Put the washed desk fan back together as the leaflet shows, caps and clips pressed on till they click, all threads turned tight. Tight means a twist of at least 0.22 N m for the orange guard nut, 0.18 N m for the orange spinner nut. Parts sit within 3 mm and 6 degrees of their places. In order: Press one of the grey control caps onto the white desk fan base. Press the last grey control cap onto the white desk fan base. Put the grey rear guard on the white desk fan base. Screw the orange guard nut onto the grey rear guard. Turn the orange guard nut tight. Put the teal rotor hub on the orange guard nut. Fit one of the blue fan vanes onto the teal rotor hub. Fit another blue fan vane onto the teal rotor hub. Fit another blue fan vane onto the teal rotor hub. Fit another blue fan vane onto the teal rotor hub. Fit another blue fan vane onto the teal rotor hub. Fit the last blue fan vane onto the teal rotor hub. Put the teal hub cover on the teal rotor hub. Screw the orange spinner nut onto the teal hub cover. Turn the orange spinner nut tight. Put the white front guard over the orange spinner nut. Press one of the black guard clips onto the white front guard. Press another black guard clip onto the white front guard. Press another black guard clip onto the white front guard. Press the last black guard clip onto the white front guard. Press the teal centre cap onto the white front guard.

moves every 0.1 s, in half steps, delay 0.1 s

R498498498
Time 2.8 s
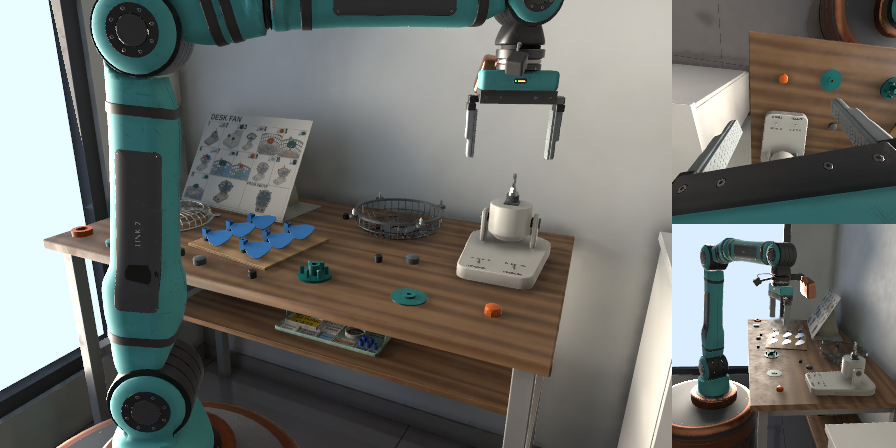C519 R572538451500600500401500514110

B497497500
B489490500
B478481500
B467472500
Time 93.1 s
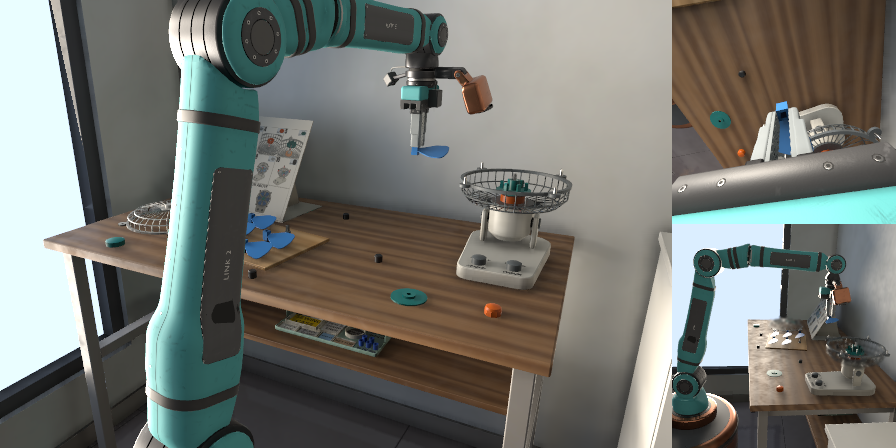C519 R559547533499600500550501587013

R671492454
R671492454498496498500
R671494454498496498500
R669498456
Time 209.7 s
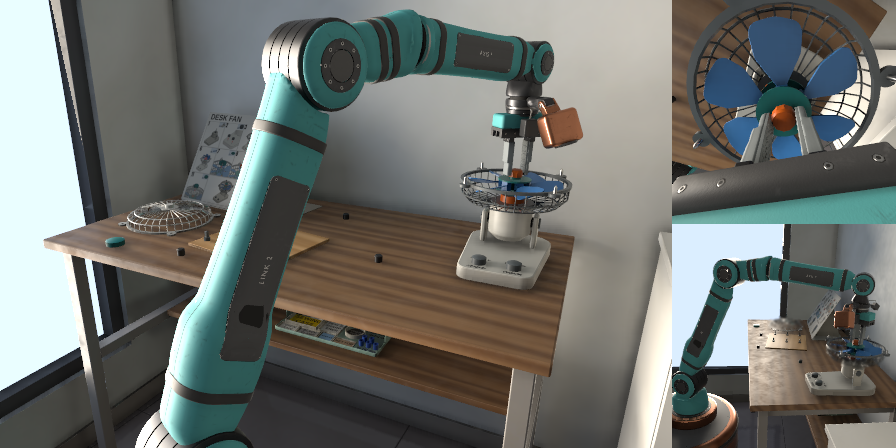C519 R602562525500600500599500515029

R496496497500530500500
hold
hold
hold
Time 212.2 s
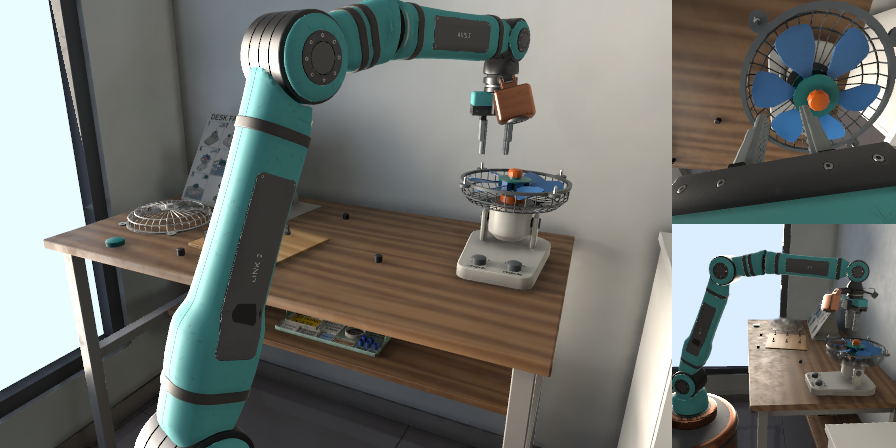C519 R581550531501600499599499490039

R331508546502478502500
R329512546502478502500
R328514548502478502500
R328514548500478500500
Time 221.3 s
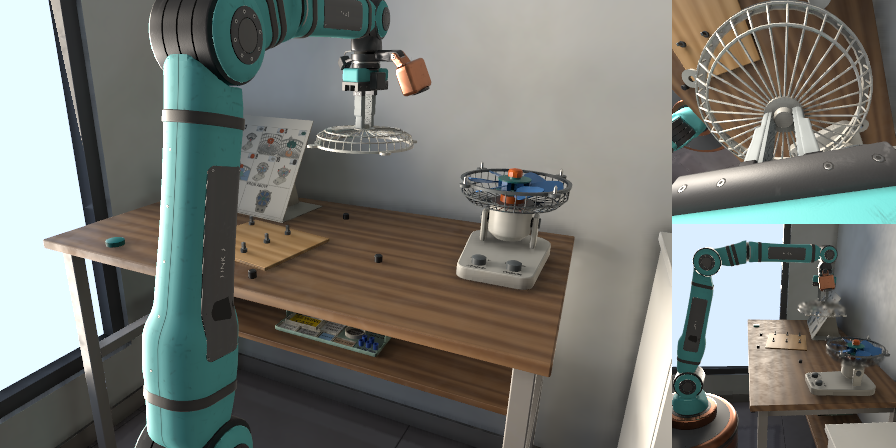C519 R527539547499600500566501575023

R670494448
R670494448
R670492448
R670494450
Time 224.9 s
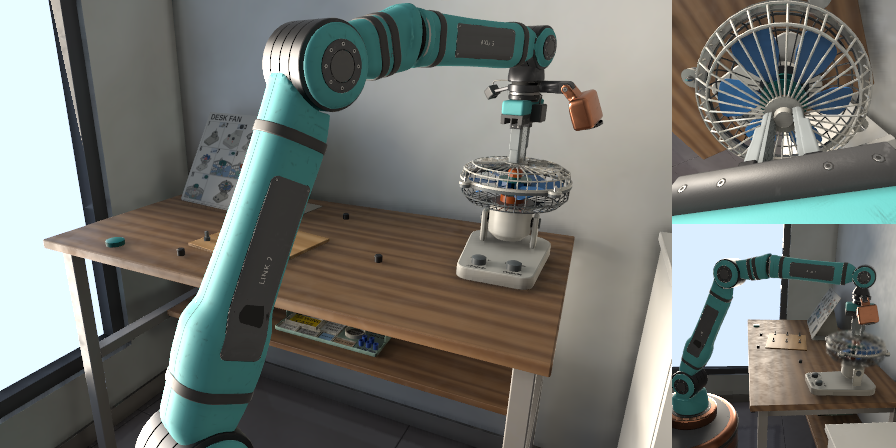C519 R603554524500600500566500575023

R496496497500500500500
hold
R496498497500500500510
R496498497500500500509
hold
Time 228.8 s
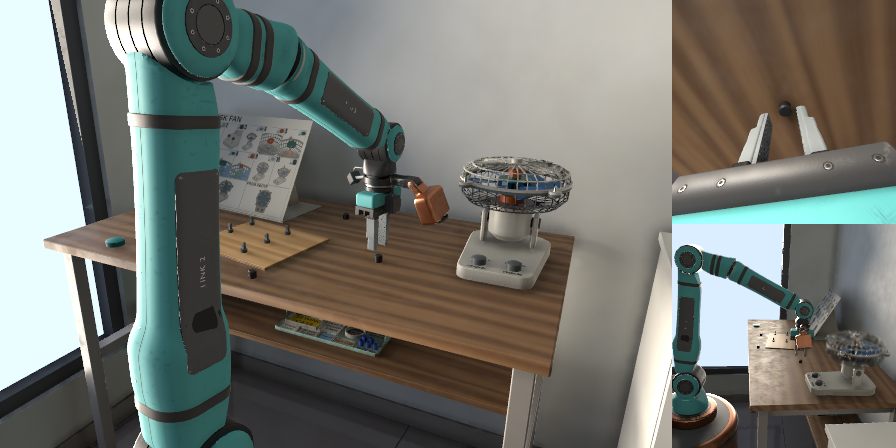C519 R527603515500600500561500579032

R498538498
R498522498
R498510498
hold
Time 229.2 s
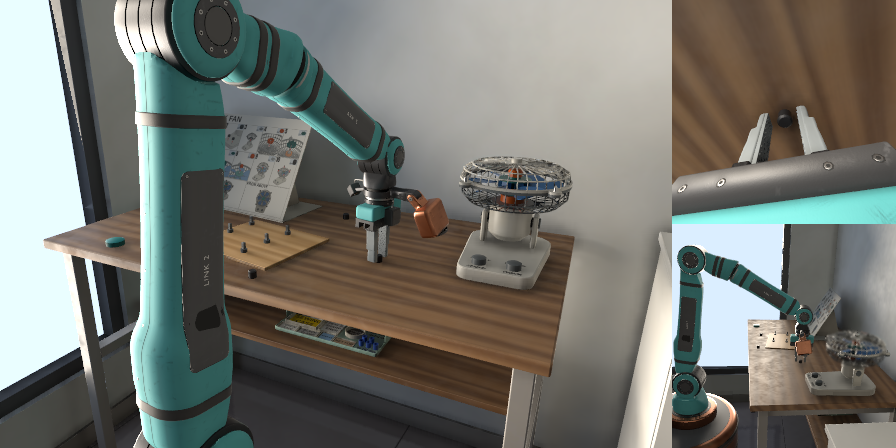C519 R527608515500600500561500579032

hold
hold
R498498500500500500468
hold
hold
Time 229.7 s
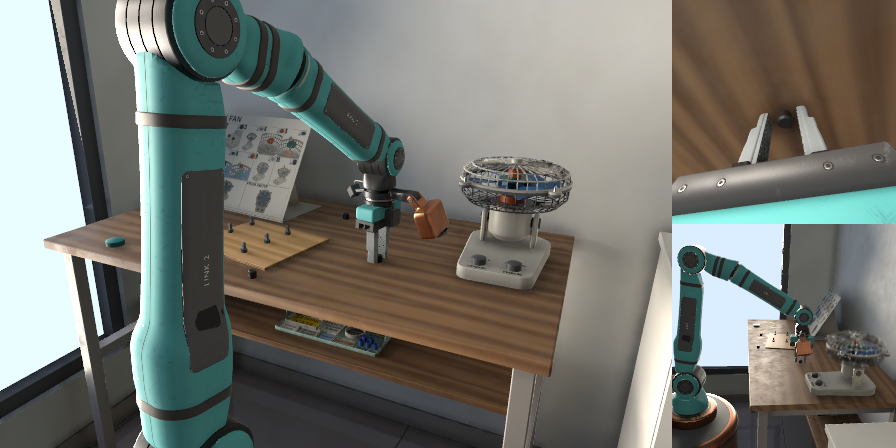C519 R527608515500600500561500579017

hold
R498494498
R498472498
R498444498
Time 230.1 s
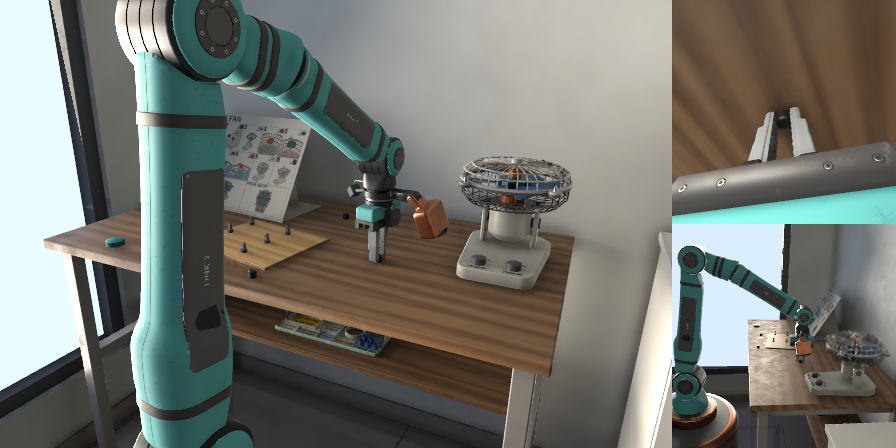C519 R527608515500600500561500579017

R498400498
R498364500
R498338500
R500326500
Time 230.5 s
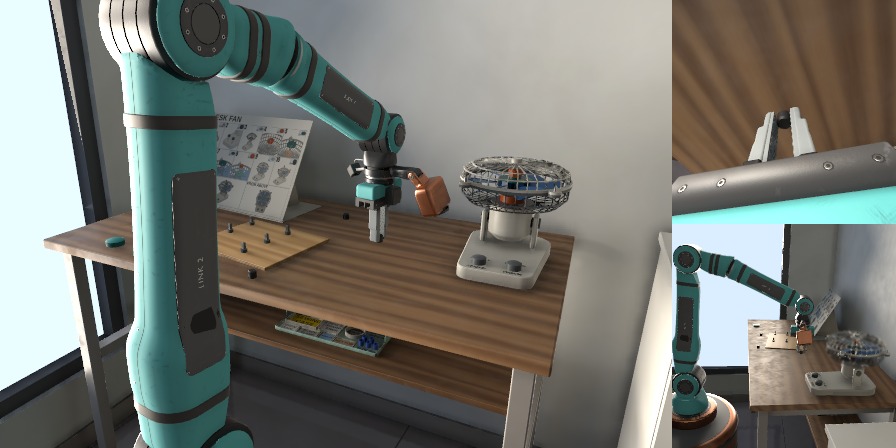C519 R527586515500600500561500579017

R504320499
R512320498
R535328496
R561344498500496500500
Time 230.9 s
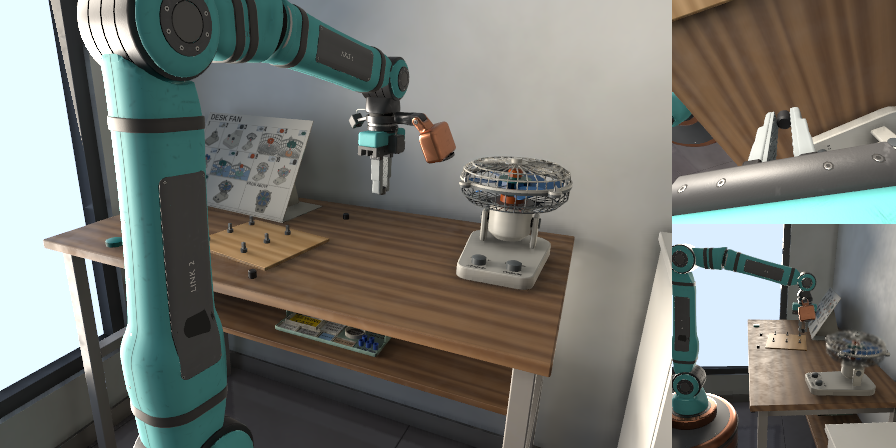C519 R530559515500600500561500579017

R599384497500480500500
R630424495500460500500
R636458494498436500500
R628476495500420500500
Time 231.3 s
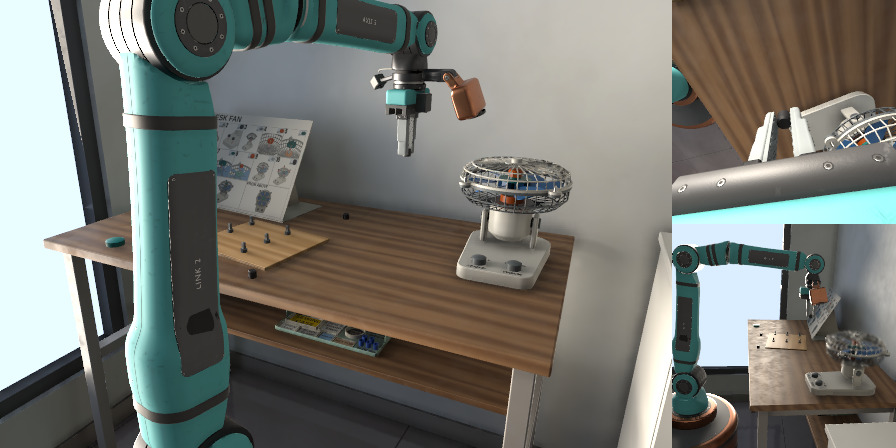C519 R546547515500600500547500588017

R612484494500410500500
R600488495500408498500
R591492496500408498500
R583502497500412498500
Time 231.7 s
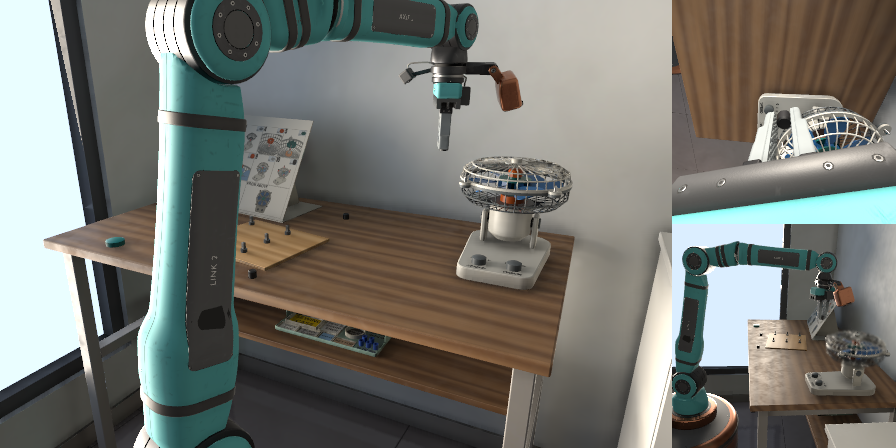C519 R563545514500600499500501600017

R563522496500432500500
R541538497500456500500
R519536496
hold
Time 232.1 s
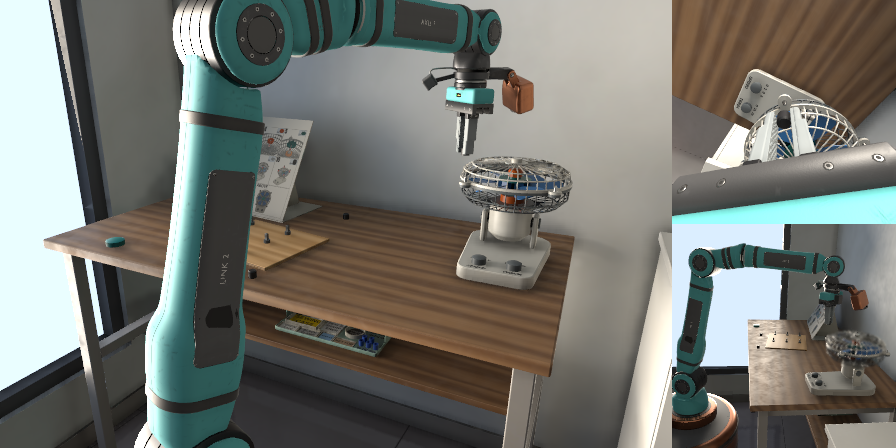C519 R571549514500600499469501595017

hold
hold
hold
R498520498
R500540498
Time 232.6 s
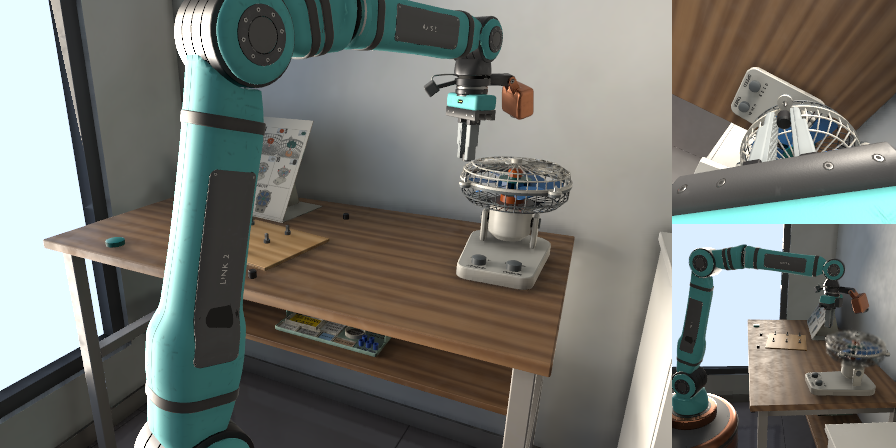C519 R572551514500600499469501595017

R500552498
R500550500
R498542500
R496536497
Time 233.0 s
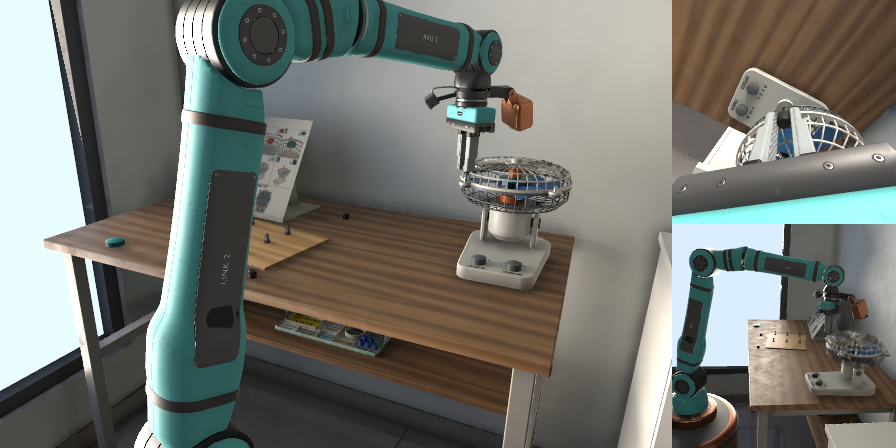C519 R572559514500600499469501595017

R496532497
R499530496
hold
hold
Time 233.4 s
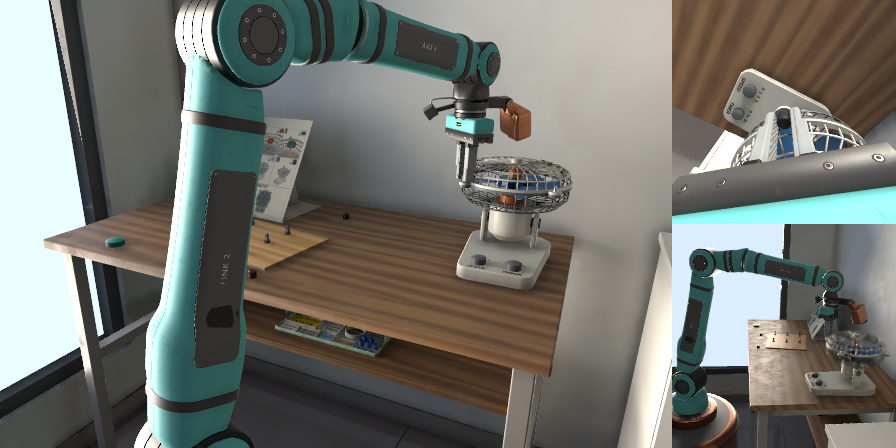C519 R572562514501600500469500595017

R499510496
R499500496
R499498496
hold
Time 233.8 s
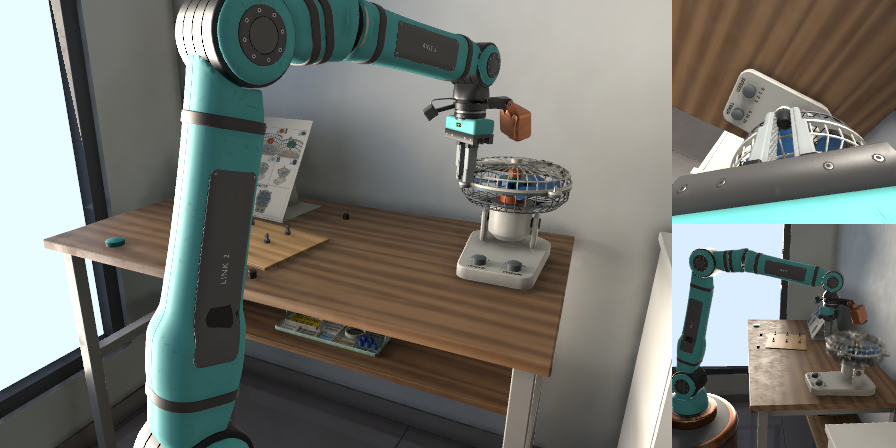C519 R572562514500600500469500595017

hold
hold
R499496496
R499494496
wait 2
R499494496500498500515
hold
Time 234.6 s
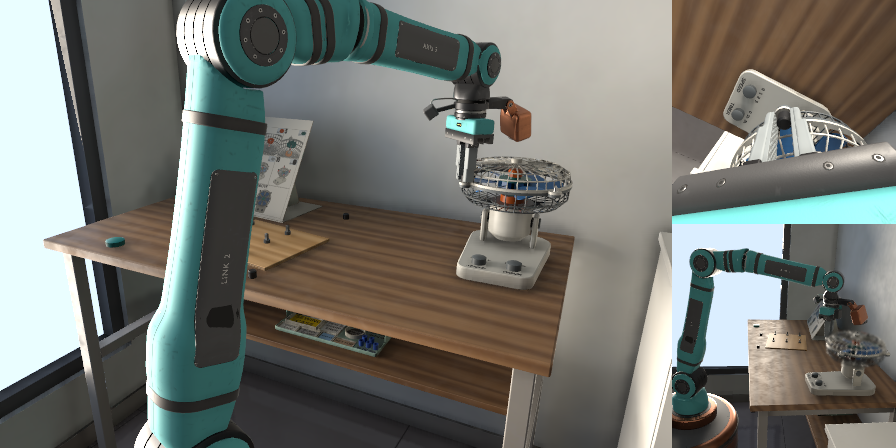C519 R572562514500600500468500595031

hold
hold
R496484499500502498500
R496462499
R486444514500516498500
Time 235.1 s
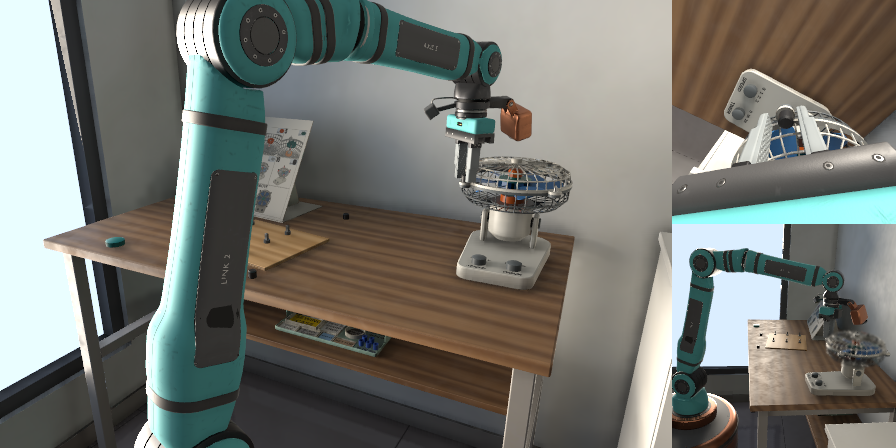C519 R572561514500600500468500595032

R465440540500538500500
R440456573500556500500
R418482600500568500500
R404506617500570500500
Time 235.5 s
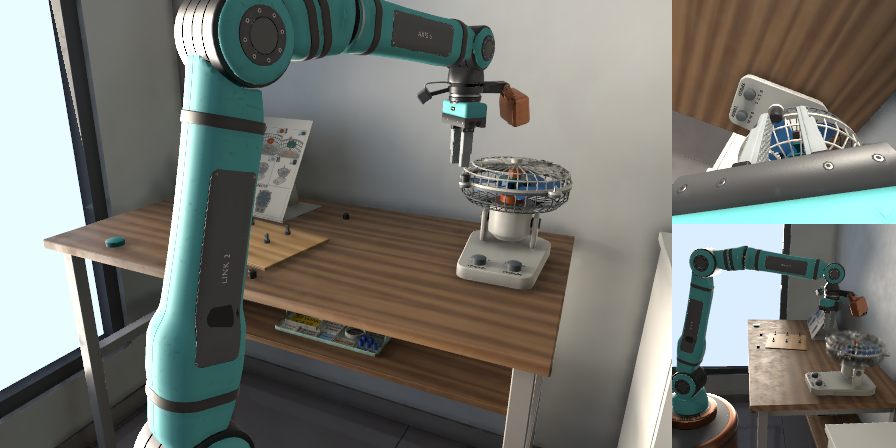C519 R567553521500600500488500599032

R399524626500568500500
R395534627500566500500
R394540629500566500500
R395542627502566500500
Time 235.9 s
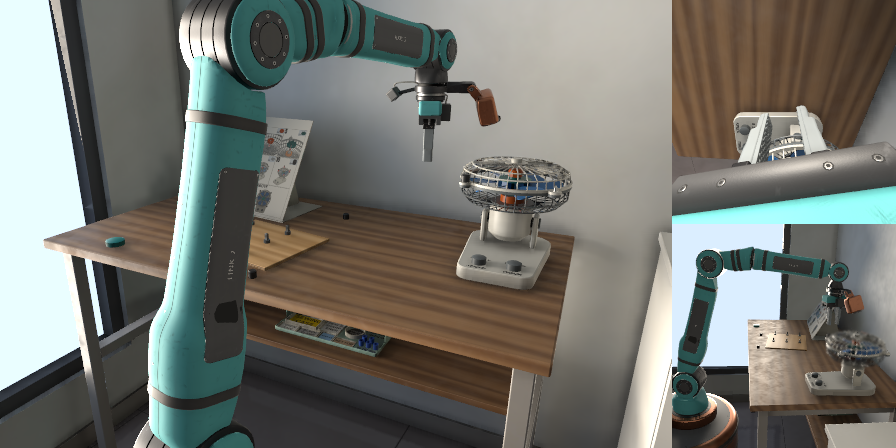C519 R551557541500600499525501597032

R397540628502566500500
R397542628502564500500
R397540628502564500500
R397544628502564500500
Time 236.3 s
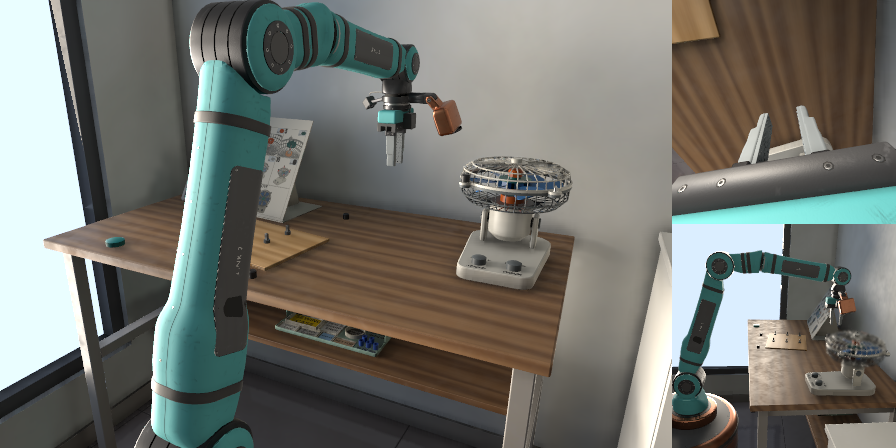C519 R535564561501600499557500582032

R397546628502566502500
R399556624502568502500
R404570619500572502500
R419590598500572500500
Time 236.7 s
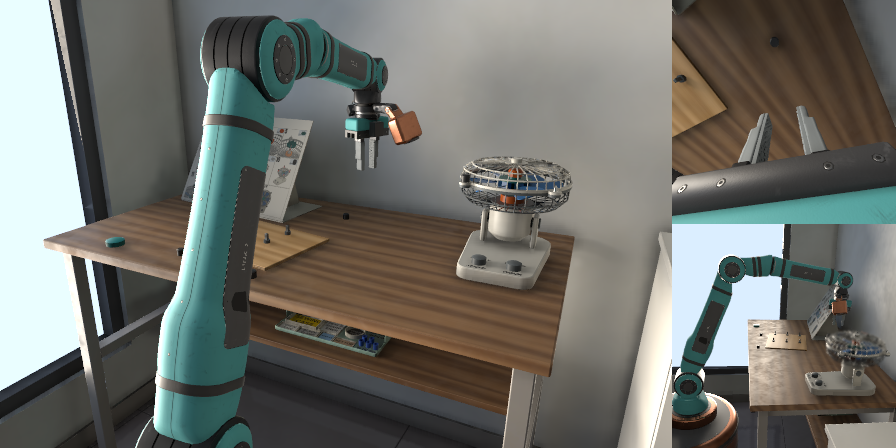C519 R520572582500600500583500556032

R441616569500572500500
R465622540502562500500
R484610516502548500500
R493578505502530500500
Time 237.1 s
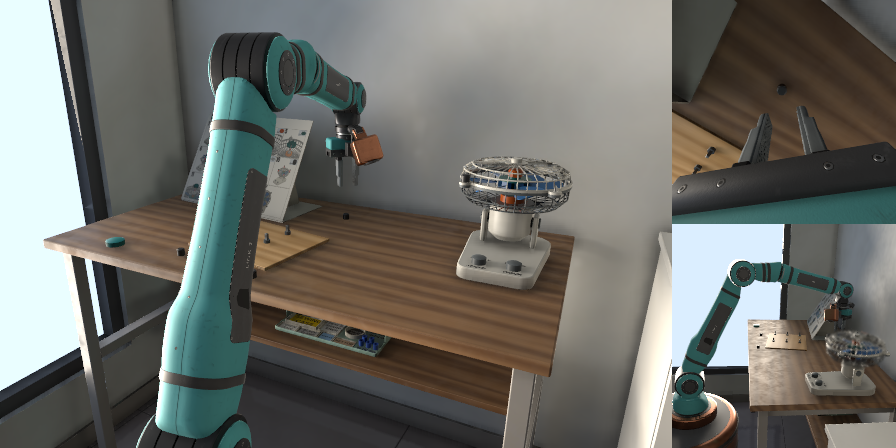C519 R510590593500600499598500522032

R498544500
hold
R500504498500502500500
hold
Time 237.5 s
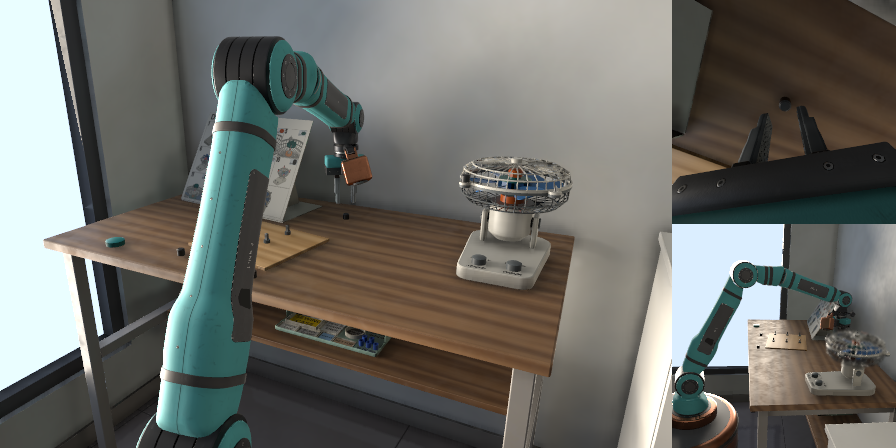C519 R510598593500600500599500512032

hold
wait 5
R500520500
R502544500
R502560500
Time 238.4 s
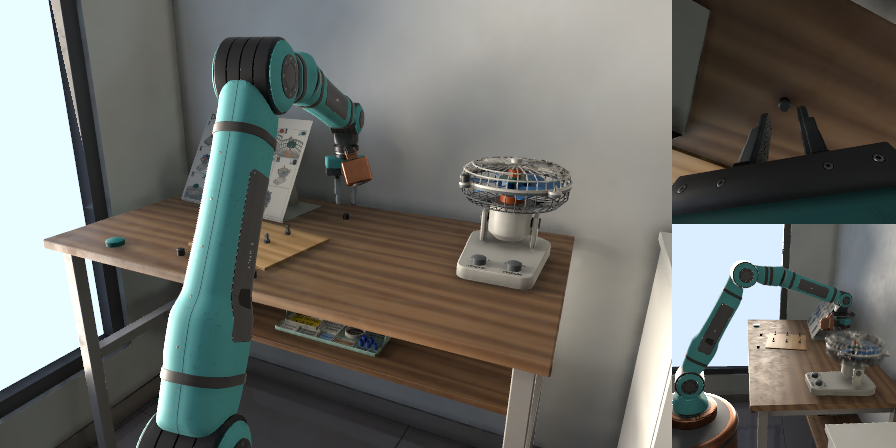C519 R510600593500600500599500512032

R502558500
R500538498
R498518498
hold
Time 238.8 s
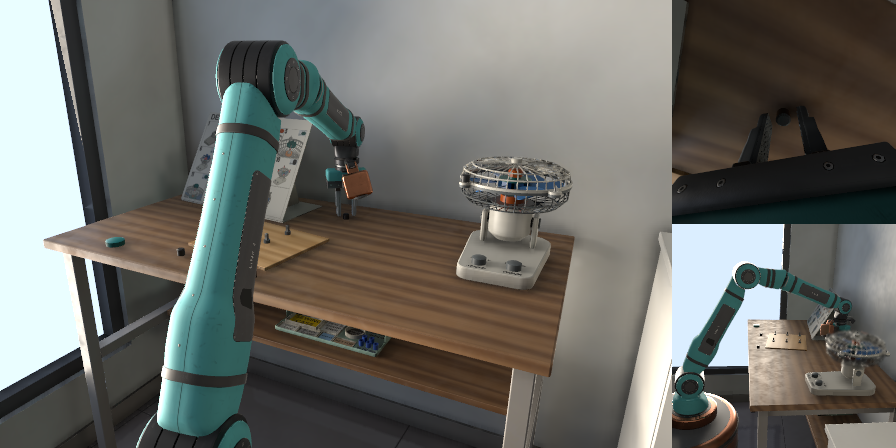C519 R511608594500600500599500512032

R498500498
hold
hold
R498498500500500500468
hold
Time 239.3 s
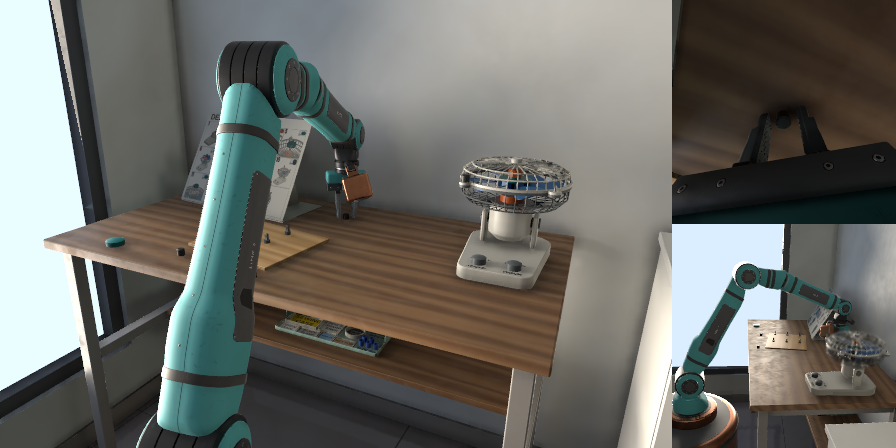C519 R511608593500600500599500512030

hold
hold
R500486498
R500466498
R503432496500498500500
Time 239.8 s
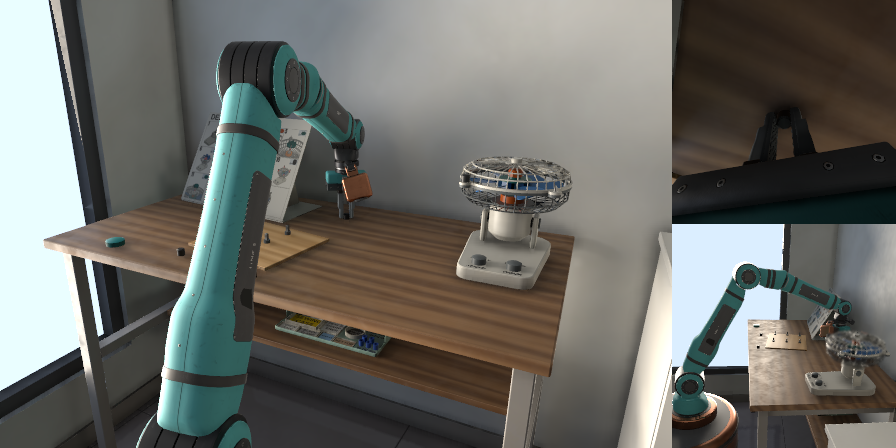C519 R511608594500600500599500512017

R507394495500496500500
R517368490500494500500
R535354480500492500500
R556358471500492500500
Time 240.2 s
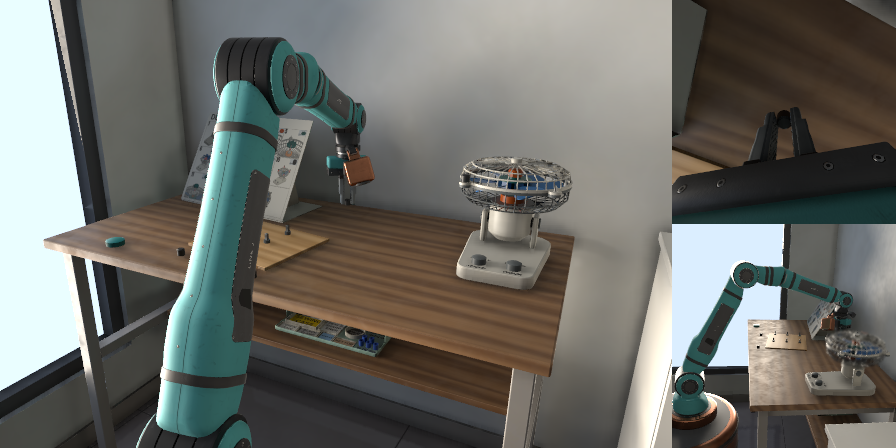C519 R512592593500600499599500514017

R580368460500492500500
R602386449500492500500
R617404441500492500500
R627422436500492500500
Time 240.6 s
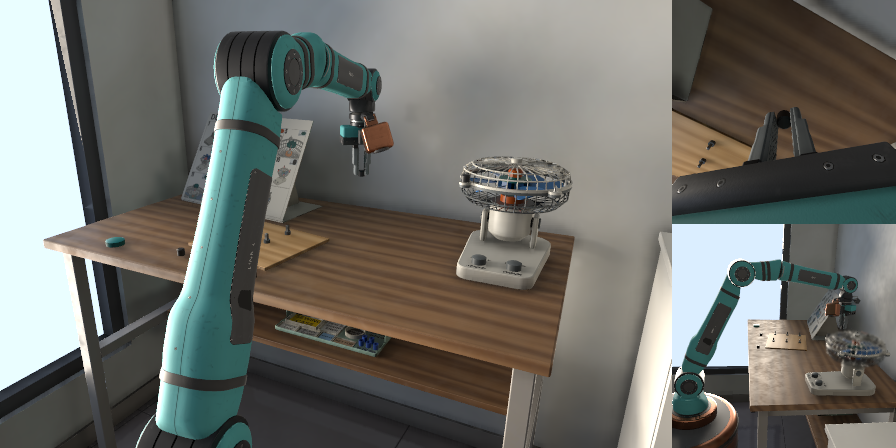C519 R525572587500600500598500519017

R634432433500492498500
R636438431500492498500
R638442431500494498500
R638442431500494498500
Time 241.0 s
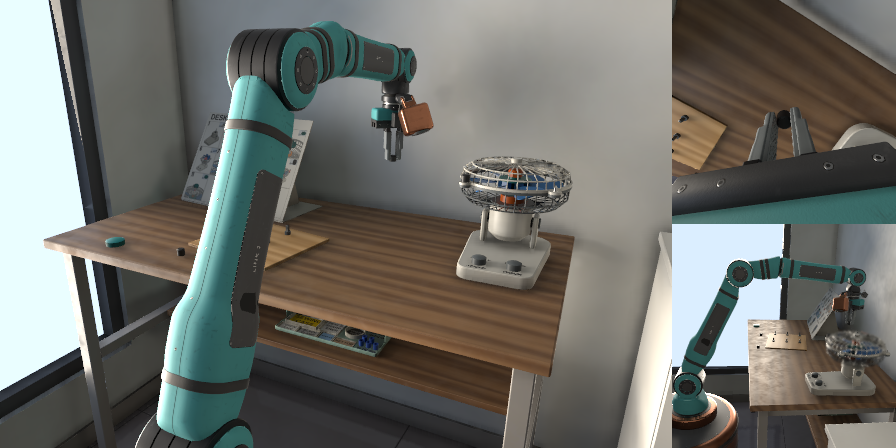C519 R546562577500600500597500523017

R638442431500494498500
R638444431498492498500
R638444429
R638448431498494498500
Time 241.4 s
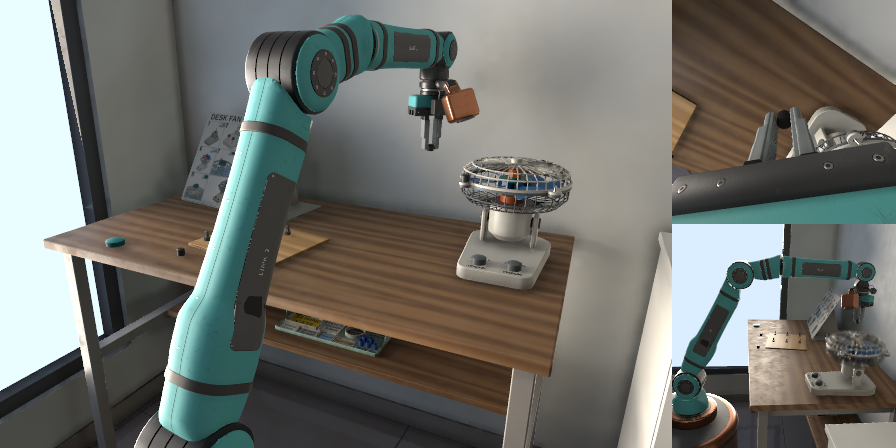C519 R571552565500600499596500527017

R636454431500492498500
R615476440
R576508460500494500500
R539524477
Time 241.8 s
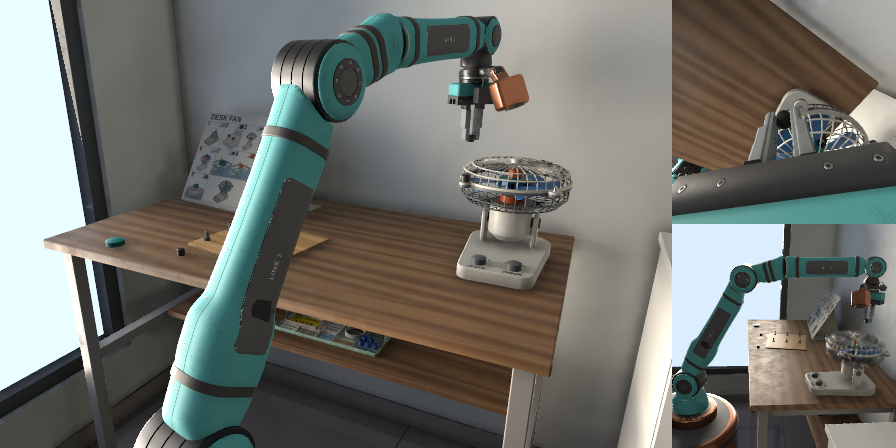C519 R589547556500600500595500531017

hold
hold
R498502498
hold
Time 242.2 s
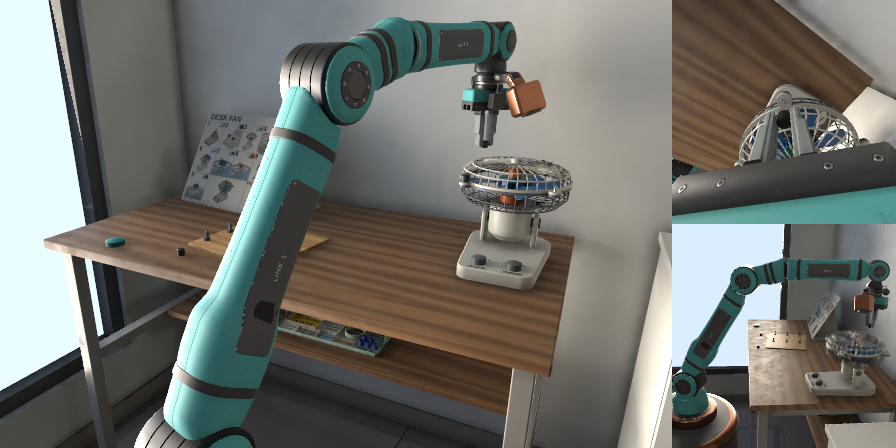C519 R592551554500600499595500532017

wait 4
R496496497
hold
hold
R498518500
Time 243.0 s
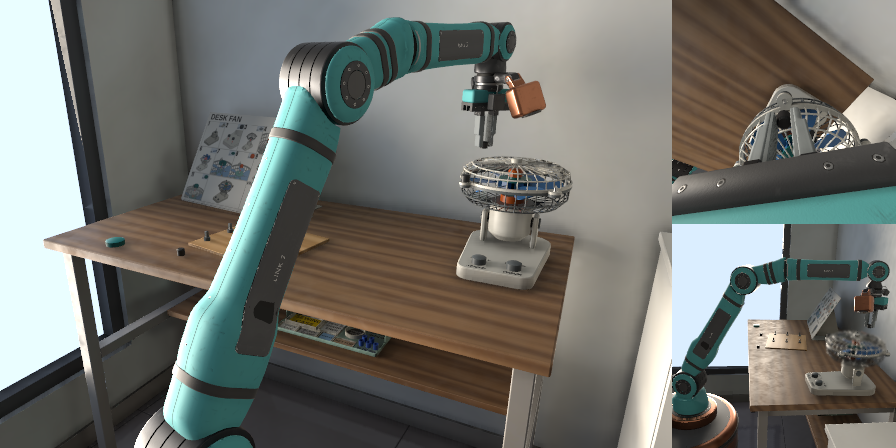C519 R592551554500600499595500532017

R498540502
R498552502
R498550500
R498540498
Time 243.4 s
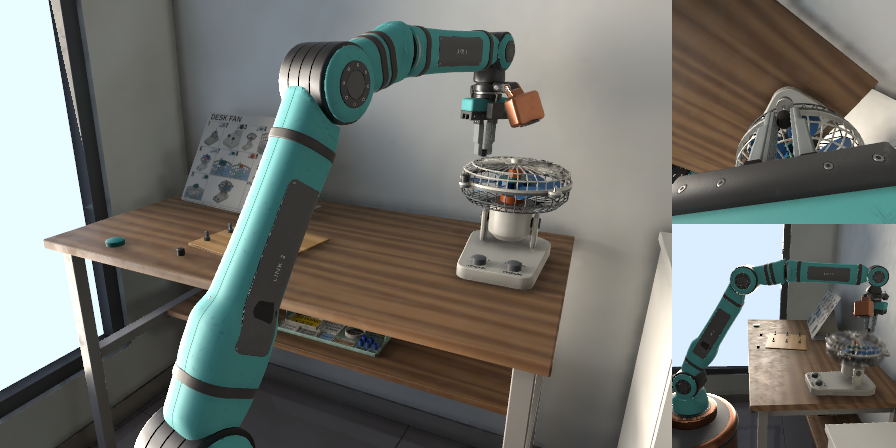C519 R592558555500600499595500532017

R498534498
R498532498
R496530497
R496522497
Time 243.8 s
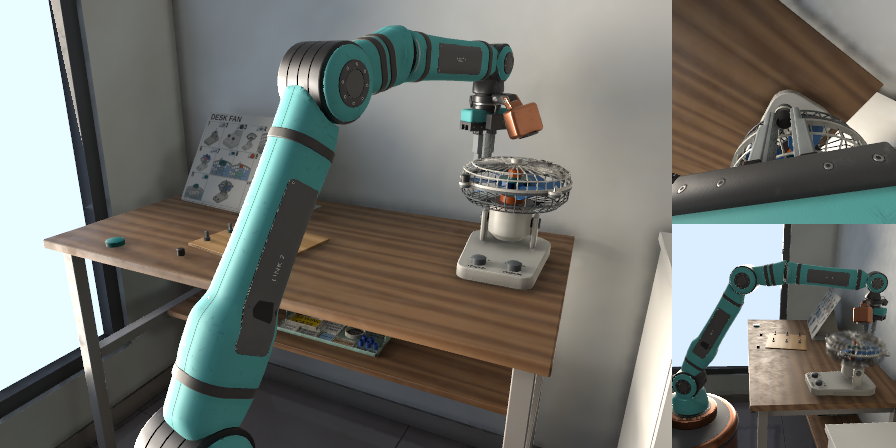C519 R592562555501600500595499532017

hold
R496510497
R496500497
R496498497
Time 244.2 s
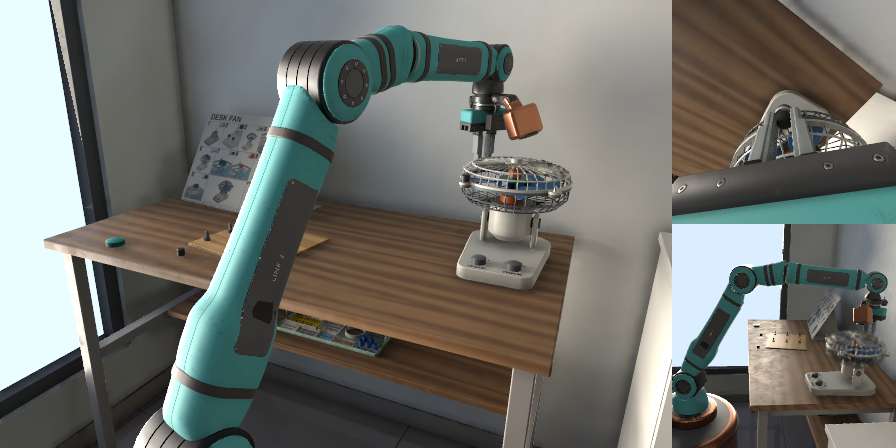C519 R592562555501600500595499532017

hold
hold
hold
R497496496
R496494497
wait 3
R496494497502500502515
hold
